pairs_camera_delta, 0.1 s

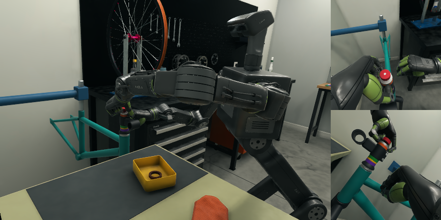R -181 90 1052, -65 74 -18, -55 -62 -56, 0, tips 14 41 124, 21 51 126, 4 50 125, -12 51 122, -28 53 109. L -170 23 942, 18 73 66, 84 23 -49, 22, tips 17 -21 107, 17 -70 108, 6 -45 62, -10 -43 56, -22 -41 51. Base. Camera 414, 6 -96 -28

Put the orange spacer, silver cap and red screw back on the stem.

R: position x=+0 y=+0 z=+0 thumb thumb_x=+0 thumb_y=+2 thumb_z=-1 index index_x=-1 index_y=-3 index_z=-1 middle middle_x=+0 middle_y=-1 middle_z=+0 ring ring_x=+0 ring_y=+0 ring_z=+0 little little_x=+0 little_y=+1 little_z=+0 | L: position x=+0 y=+0 z=+0 rotation rx=+0.0 ry=-0.3 rz=+0.2 grip=+10 thumb thumb_x=-1 thumb_y=+5 thumb_z=+0 index index_x=-1 index_y=-9 index_z=-1 middle middle_x=+0 middle_y=+2 middle_z=+6 ring ring_x=+0 ring_y=+1 ring_z=+4 little little_x=+0 little_y=+1 little_z=+3 | base forward=+0 left=+0 turn_left=+0.0
